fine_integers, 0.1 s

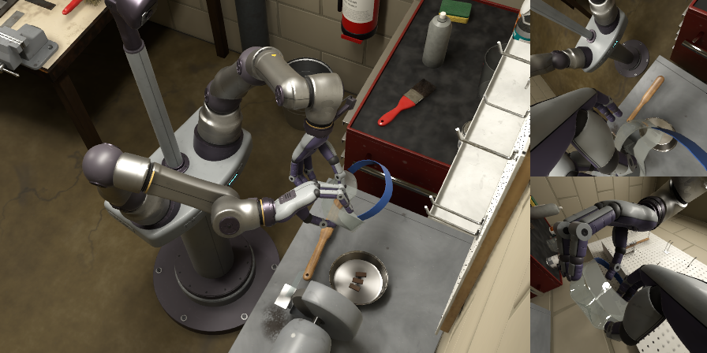R 602 -29 1199, 75 35 -56, 15 73 67, 40, tips 17 22 136, 25 77 137, 6 80 138, -15 82 134. L 535 24 1188, 66 -28 -69, 75 18 64, 73, tips 17 -7 137, 27 -96 138, 5 -96 138, -16 -97 134. Camera 967 -615 2432, -38 39 -84, 78 62 -7
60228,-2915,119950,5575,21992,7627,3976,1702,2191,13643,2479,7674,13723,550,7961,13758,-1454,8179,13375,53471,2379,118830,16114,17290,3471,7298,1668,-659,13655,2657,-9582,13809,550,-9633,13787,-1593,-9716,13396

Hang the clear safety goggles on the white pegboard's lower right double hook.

60577,-3303,120676,5773,21761,7722,2475,1648,3887,13264,2394,7021,13577,550,7422,13600,-1457,7814,13314,51358,2559,120529,16120,17296,3465,7738,1669,-398,13655,2652,-9832,13808,550,-9894,13788,-1589,-9970,13397
